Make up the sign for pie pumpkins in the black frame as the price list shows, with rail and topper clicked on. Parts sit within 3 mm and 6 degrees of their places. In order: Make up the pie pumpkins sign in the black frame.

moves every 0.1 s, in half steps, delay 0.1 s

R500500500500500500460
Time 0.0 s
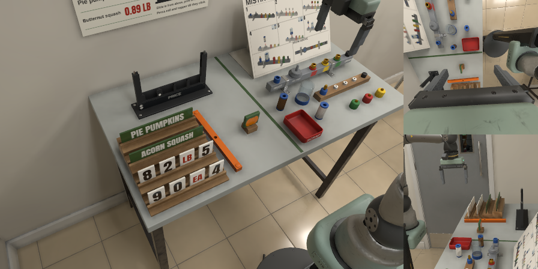C550 R588611428500600500549500413110e606557339

R495502493500500500460
R487506484500500500460
R473512467500500500460
R458520450500500500460
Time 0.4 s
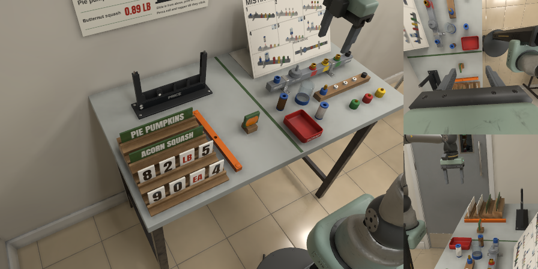C550 R586612425500600500549500413055e606557338

R445526434500500500483
R439528424
R435530421
R434530420
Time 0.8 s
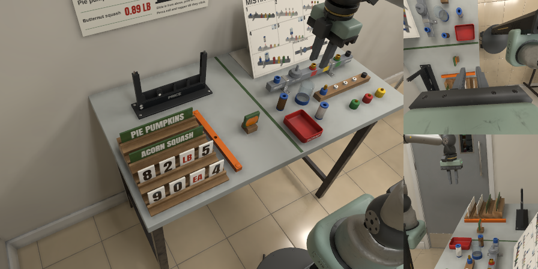C550 R574618410500600500549500413024e605556327

R435530421
R435530421
R435530421e497502459
R435530421
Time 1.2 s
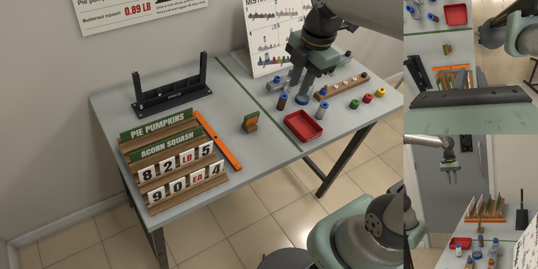C550 R560625393500600500549500413024e606556317

R434532420
R434532420
R434530420
R435530421e498502490
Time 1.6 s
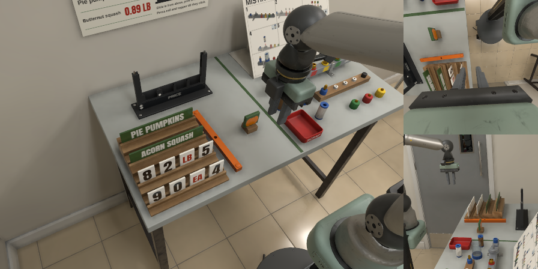C550 R545632375500600500549500413024e606556310

R435530421e494502498
R434530423e494500508
R436530424
R439528426
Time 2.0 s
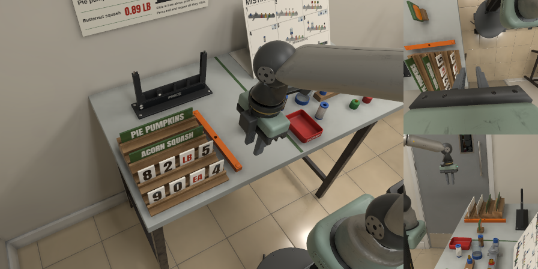C550 R531639358500600500549500413024e605557310

R447524436
R458520450
R469514462
R477510471
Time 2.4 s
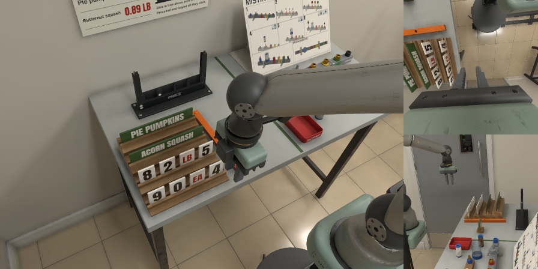C550 R521644345500600500549500413024e602556317

R484506482
R490504490
R495504493
R495504493
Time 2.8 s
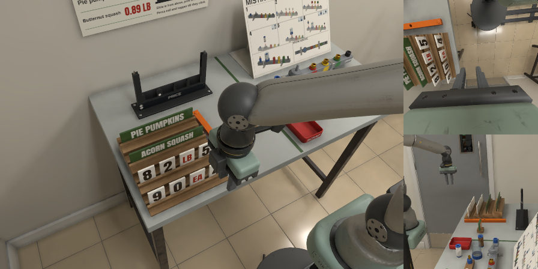C550 R518645341500600500549500413024e601556321

hold
R498500499
hold
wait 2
R496506507
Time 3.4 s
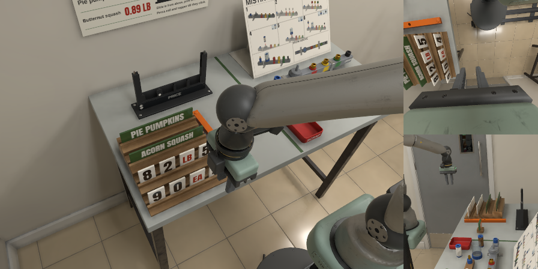C550 R517646340500600500549500413024e600556322

R489512520
R481524539
R474534554
R468542567e462516593
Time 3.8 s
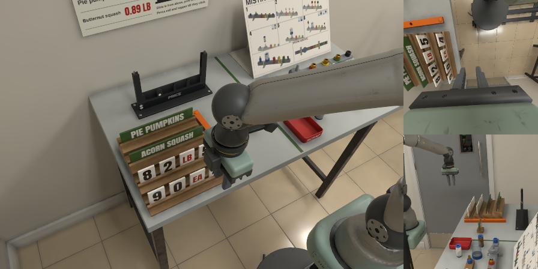C550 R515648345500600500549500413024e597557328

R465546574
R462550578
R462552572
R470556558
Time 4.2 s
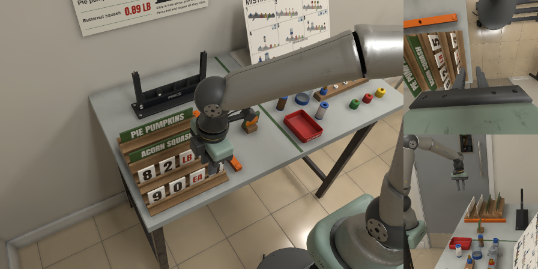C550 R507658360500600500549499413024e588561349

R480558543
R488552524
R494544511e483518527
R499532504
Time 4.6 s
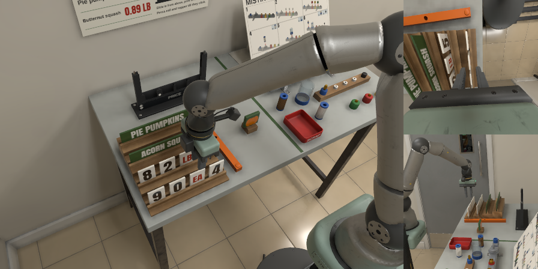C550 R502671370500600500549500413024e580568360

R500520503
R500512500
R500506500
hold
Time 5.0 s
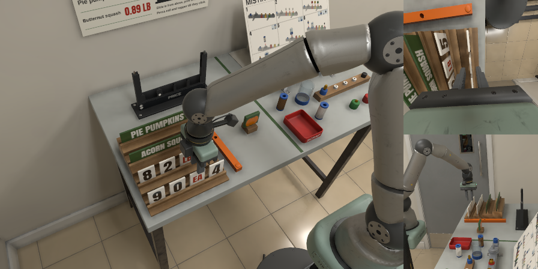C550 R502676371500600500549500413024e579570363

hold
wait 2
R500500500500502500500
hold
hold
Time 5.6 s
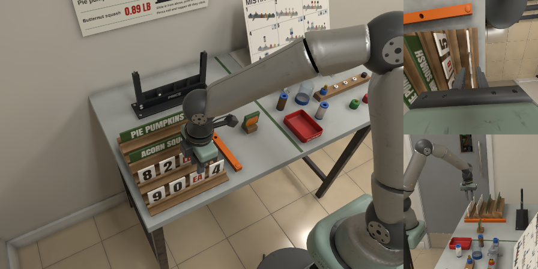C550 R502676371500600500548500412024e578570363

R500512500
R500524500
R500534500
R501536498
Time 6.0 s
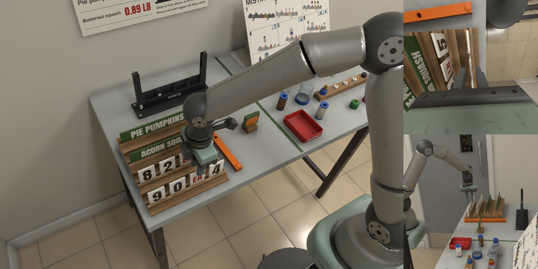C550 R502680371500600500548500412024e577571364

R502532501
R500522500
R500512500
R500506500
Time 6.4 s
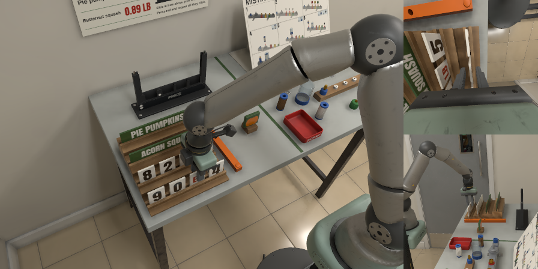C550 R502686371500600500548500412024e575573366

hold
hold
R500500500500500500476
hold
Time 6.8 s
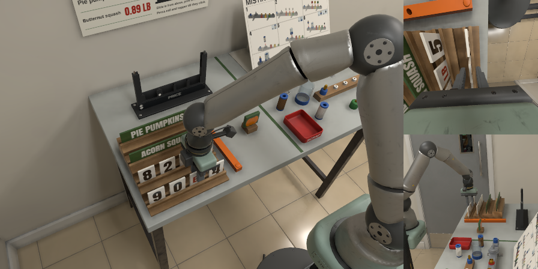C550 R502686371500600500548500412023e574573366

hold
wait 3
R500496500
R500484500e500484503
R500468500e500468503
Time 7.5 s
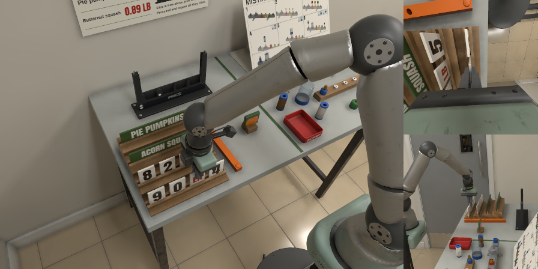C550 R502686371500600500548500412004e574573366

R500456500e503458500
R500450500e505456497
R500452500e503456497
R500458500e500458500
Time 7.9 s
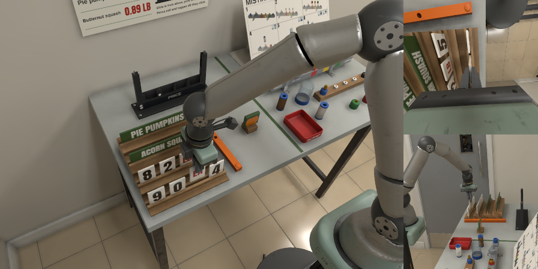C550 R502677371500600500548500412004e575565366

R500460500e499460502
R500460500e500460500
R500460500e500460500
R501470498e495464503
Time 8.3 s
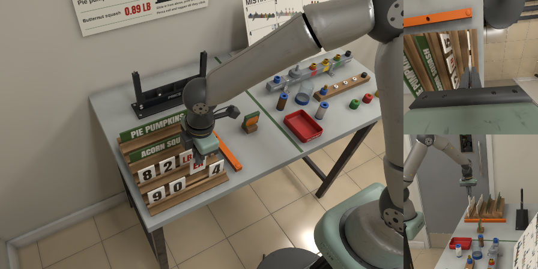C550 R502667371500600500548500412004e575555366

R501486498e493476505
hold
hold
hold
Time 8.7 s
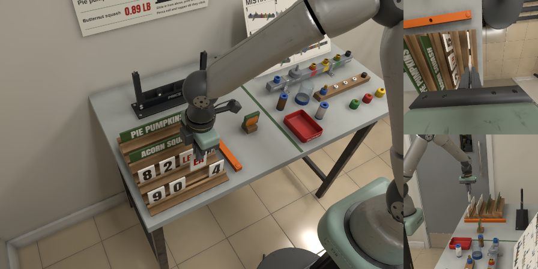C550 R502664371500600500548500412004e574550367

hold
R499490502
R499480502
R500472500
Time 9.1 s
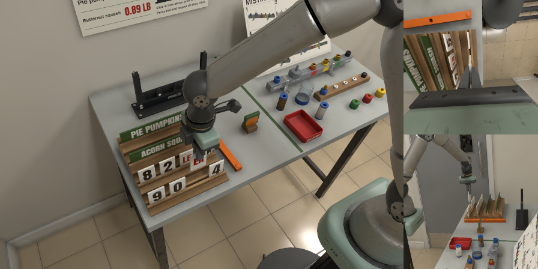C550 R502663371500600500548500412004e575550366

R500468500
R500474500
R502482501
R499490502
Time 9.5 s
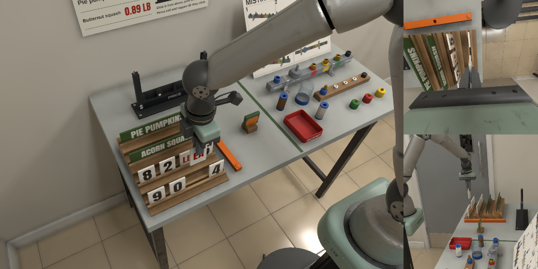C550 R502657371500600500548500412004e577548364

hold
hold
hold
hold
B500500494
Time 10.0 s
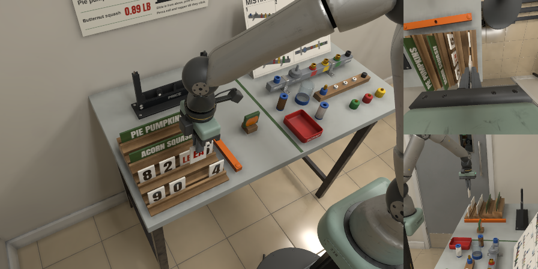C550 R502655371500600500548500412004e577548364

B500500482
B500500469
B500500458
B500500447
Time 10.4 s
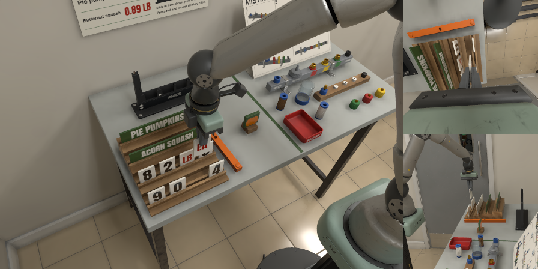C550 R505656379500600500542500409004e579548366

B500500438
B500500432
B500500428
B500500425
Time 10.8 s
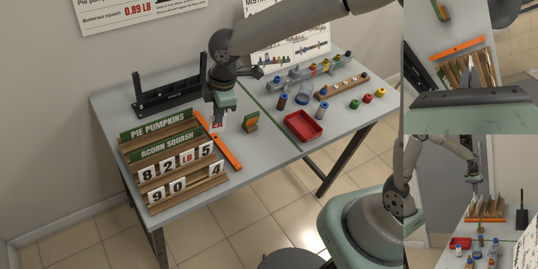C550 R517656399500600500524500403004e587548372

B500500424
B500500426
B500500430
B500500437
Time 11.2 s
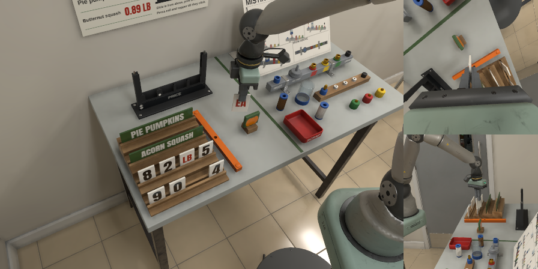C550 R536656420500600500501500400004e598548377

B500500445
R500498500501500498500 B500500454
B500500465
B500500477
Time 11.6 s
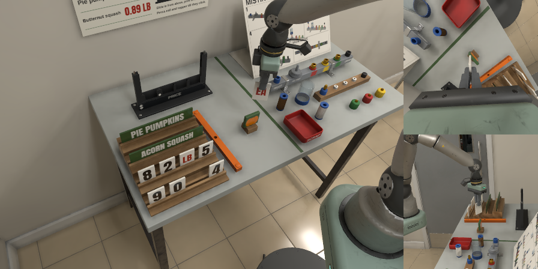C550 R552655432500600500485500401004e606547380

B500500489
hold
hold
hold
